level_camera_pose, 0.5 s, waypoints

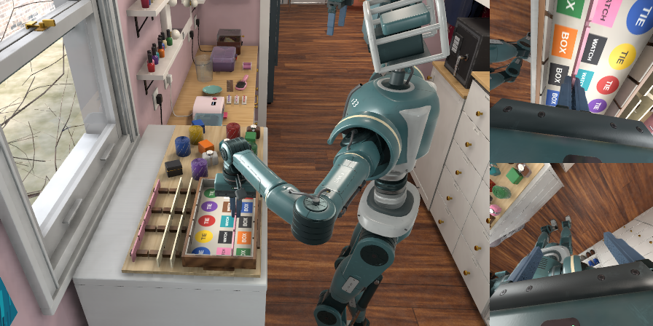R 312 416 1441, 0 100 0, 47 0 88, 110. L -26 779 895, -1 100 1, -100 -1 5, 3. Base. Camera 843, 0 56 83, 100 0 0
R578604610500600500547500588110 L494695474499600501400499505003 B500500500

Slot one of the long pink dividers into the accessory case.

L494697474499600501400499505000
